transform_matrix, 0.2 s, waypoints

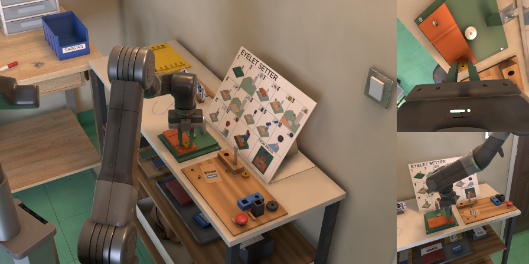R 595 196 51, 0 0 -100, 65 -76 0, 23. Base. Camera -493 -709 1136, 63 50 -59, 62 -79 0
matrix: 0.760 0.650 0.000 0.595 0.650 -0.760 -0.002 0.196 -0.002 0.002 -1.000 0.051; gripper: 0.023
base: 0.000 0.000 0.000

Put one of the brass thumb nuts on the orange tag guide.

matrix: 0.768 0.640 -0.002 0.596 0.640 -0.768 -0.003 0.196 -0.003 0.001 -1.000 0.050; gripper: 0.038
